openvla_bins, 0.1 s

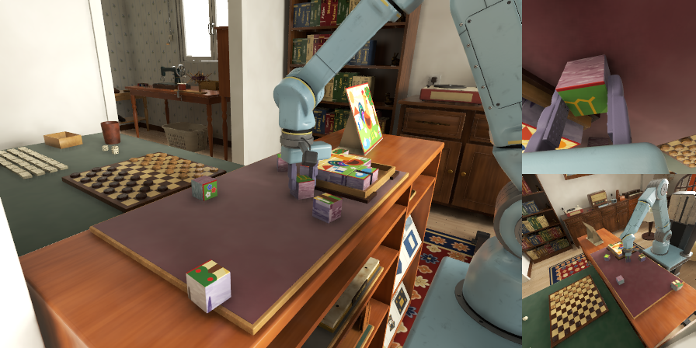R 74 21 712, 0 94 34, -92 13 -36, 39. Base. Camera 309, 0 -94 -34

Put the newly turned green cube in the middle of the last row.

128 123 126 128 128 128 103 128 128 128
